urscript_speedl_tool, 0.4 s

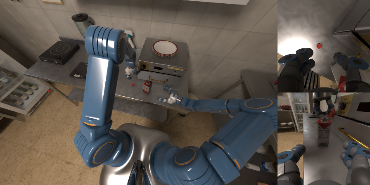R 191 637 381, -80 21 56, 57 0 82, 82, tips 0 -53 116, 15 52 118, -15 52 118. L -47 584 536, 4 98 20, 90 -12 42, 43, tips 0 33 116, 15 -32 117, -15 -32 117. Camera 729, 0 85 52, 100 0 0

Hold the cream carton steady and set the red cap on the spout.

speedl(in_tool([0.000, 0.000, 0.000, 0.00, 0.00, 0.00]), a=5) # right
rq_move(71) # right
set_thumb([0.000, 0.000, 0.000]) # right
set_index([0.000, 0.000, 0.000]) # right
set_middle([0.000, 0.000, 0.000]) # right
speedl(in_tool([-0.026, -0.018, 0.162, 0.26, -0.36, 0.00]), a=5) # left
rq_move(158) # left
set_thumb([0.000, 0.000, 0.000]) # left
set_index([0.000, 0.000, 0.000]) # left
set_middle([0.000, 0.000, 0.000]) # left
